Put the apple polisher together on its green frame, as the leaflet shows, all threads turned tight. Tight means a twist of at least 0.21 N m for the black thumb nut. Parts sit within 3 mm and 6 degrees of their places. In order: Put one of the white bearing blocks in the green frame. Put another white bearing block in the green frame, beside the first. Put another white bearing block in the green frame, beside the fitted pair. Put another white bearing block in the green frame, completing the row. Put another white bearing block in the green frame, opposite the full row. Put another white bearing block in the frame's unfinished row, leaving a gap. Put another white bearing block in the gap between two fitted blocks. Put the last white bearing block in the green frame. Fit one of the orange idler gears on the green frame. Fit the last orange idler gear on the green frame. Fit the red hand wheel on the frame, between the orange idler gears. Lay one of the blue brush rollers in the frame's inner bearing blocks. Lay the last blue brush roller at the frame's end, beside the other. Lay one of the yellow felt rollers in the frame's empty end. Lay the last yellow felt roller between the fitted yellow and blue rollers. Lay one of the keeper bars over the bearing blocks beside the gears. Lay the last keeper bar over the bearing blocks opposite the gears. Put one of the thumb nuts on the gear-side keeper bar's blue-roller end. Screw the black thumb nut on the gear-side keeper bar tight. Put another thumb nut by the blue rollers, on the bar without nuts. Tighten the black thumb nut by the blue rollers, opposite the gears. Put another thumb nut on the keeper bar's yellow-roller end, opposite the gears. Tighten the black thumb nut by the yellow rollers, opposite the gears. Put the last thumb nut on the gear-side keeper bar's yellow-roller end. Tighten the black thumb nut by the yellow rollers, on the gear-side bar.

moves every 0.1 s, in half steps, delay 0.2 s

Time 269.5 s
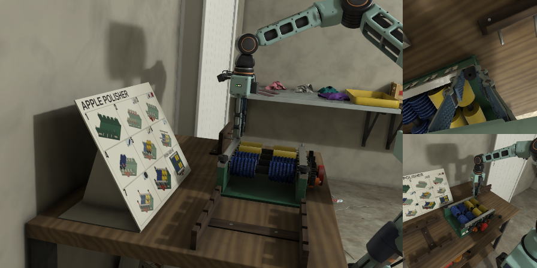C514 R537571567500600500534500594026e619469568

R500500500500612500500
R500500500500614500500
R500500500500614500500
R500500500500612500500
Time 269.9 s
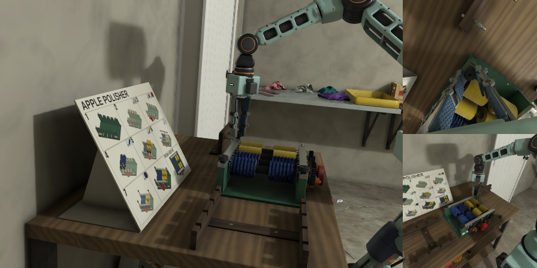C514 R537571567500600500590500543026e617464562

R500500500500614500500
R499500499500614500500
R497500500500612500500
R497498500500612500500e490490474
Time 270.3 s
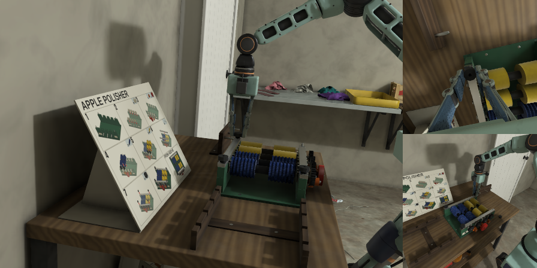C514 R538571567500600500592500461026e614461555

R497498500500614500500
R497498500500614500500
R496498501500612500500
R497498503500614500500
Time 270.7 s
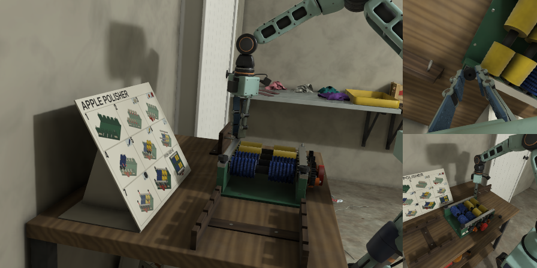C514 R538571567500600500531500405026e612458549

R497498503500614500500
R497498503501614501500
R497498503501612501500
R497498503501614501500
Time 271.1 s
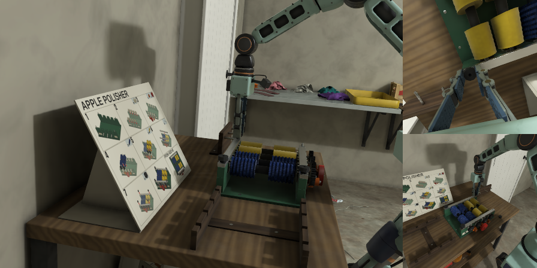C514 R538571567501600500449500414026e609457542

R497498503501614501500
R497498503501614501500e490500477
R498498504501614501500
R498498504501614501500
